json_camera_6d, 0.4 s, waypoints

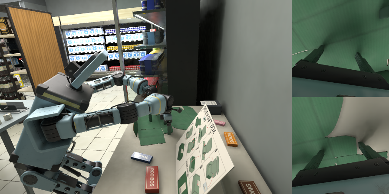R 143 210 1086, 7 92 39, 11 38 -92, 110. L 60 156 1247, 8 93 35, -42 35 -84, 99. Base. Camera 604, -7 -93 -35
{"right": {"position": [0.143, 0.210, 1.086], "rotation": [0.992, -0.108, 0.071, 0.107, 0.384, -0.917], "gripper": 0.110}, "left": {"position": [0.060, 0.156, 1.247], "rotation": [0.905, 0.078, -0.419, -0.418, 0.353, -0.837], "gripper": 0.099}, "base": [0.000, 0.000, 0.000]}

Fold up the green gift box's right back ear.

{"right": {"position": [0.139, 0.173, 1.096], "rotation": [0.992, -0.105, 0.071, 0.108, 0.403, -0.909], "gripper": 0.110}, "left": {"position": [0.061, 0.171, 1.252], "rotation": [0.905, 0.085, -0.417, -0.417, 0.381, -0.825], "gripper": 0.100}, "base": [0.000, 0.000, 0.000]}
